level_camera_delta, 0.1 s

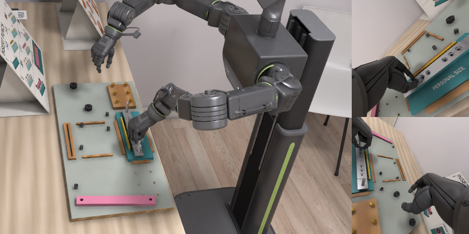R -116 1034 1530, 0 100 0, -58 0 -82, 18, tips 13 18 104, 13 61 105, 5 37 62, -8 34 56, -18 33 50. L 23 1139 1293, 0 100 0, 97 0 26, 2, tips 13 -29 104, 13 -51 105, 5 -37 59, -8 -35 53, -17 -34 48. Base. Camera 1208, 8 62 78, 99 -14 0

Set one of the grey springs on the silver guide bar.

R500500500t500500500i500500500m500500500r500500500l500500500 L500504501500500500498t500498499i500502499m500500500r500500500l500500500
